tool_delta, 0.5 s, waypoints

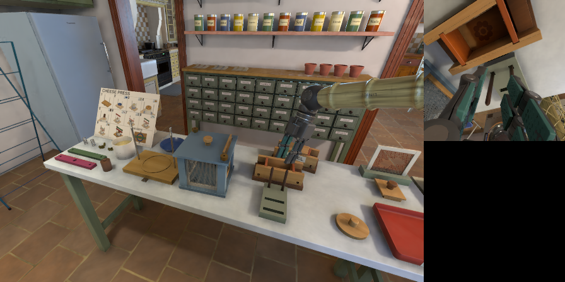R 286 423 604, -28 95 -15, 47 0 -88, 32. Base. Camera 581, 0 51 86, 100 0 0

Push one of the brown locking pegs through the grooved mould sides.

R512546521525450541500 B500500500
